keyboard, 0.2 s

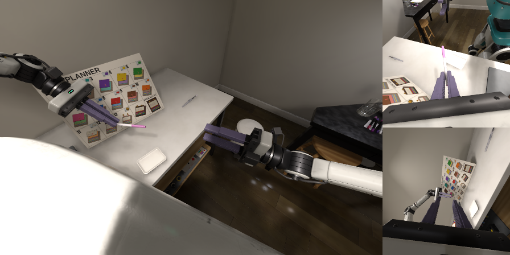R 55 343 250, -91 0 41, 0 100 0, 40. L -296 383 330, 65 75 -11, -17 0 -99, 8. Base. Head 24 52. Camera 1344, 0 78 62, 100 0 0

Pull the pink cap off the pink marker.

L> d44 r13 w18 e4 j4 x8
